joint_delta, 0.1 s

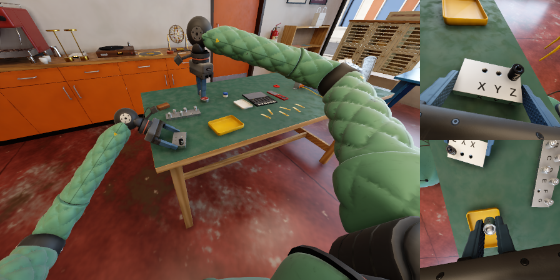R joints 97 45 -79 107 -81 104 -41, 735 -180 1048, 0 0 -100, 97 25 0, 18. L joints 42 25 -36 111 -86 82 -41, 674 -35 874, -20 -82 -54, -97 24 0, 100. Torso joints 529. Camera 145 -27 1297, 72 -24 -65, -31 -95 0

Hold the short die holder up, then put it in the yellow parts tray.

R500500500501500500500482 L512500506512497493535490
